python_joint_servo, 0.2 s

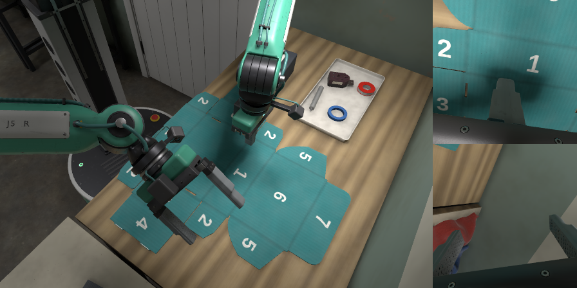R joints 65 36 -91 92 7 -46 -46, 759 -142 1003, 85 17 -50, 28 66 70, 110. L joints 69 23 -98 77 74 -70 70, 623 105 869, 0 -1 -100, 21 -98 1, 0. Torso joints 787. Base. Camera 923 -278 1502, -44 40 -81, 68 74 -1
right.servo_j([1.142, 0.633, -1.581, 1.604, 0.128, -0.805, -0.798])
right.gripper.move(0.110)
left.servo_j([1.210, 0.408, -1.718, 1.349, 1.295, -1.216, 1.228])
left.gripper.move(0.000)
torso.move(0.787)
base.move(0.000, 0.000, 0.000)

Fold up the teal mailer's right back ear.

right.servo_j([1.073, 0.553, -1.476, 1.517, 0.370, -1.030, -0.514])
